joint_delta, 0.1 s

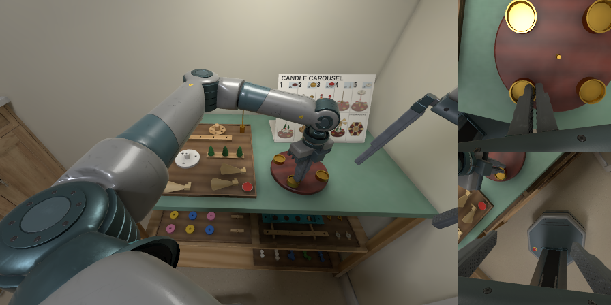R joints 99 29 -66 115 -65 97 -76, 454 -45 310, -10 25 -96, -20 -95 -22, 128. L joints 88 32 -94 101 -93 85 -49, 607 136 47, 0 0 -100, 88 -47 0, 6. Torso joints 658. Base. Head 40 43. Camera 120 54 569, 56 47 -68, 64 -77 0

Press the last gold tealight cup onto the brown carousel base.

R500500500499500500499500 L486499494497486489499494 B500500500
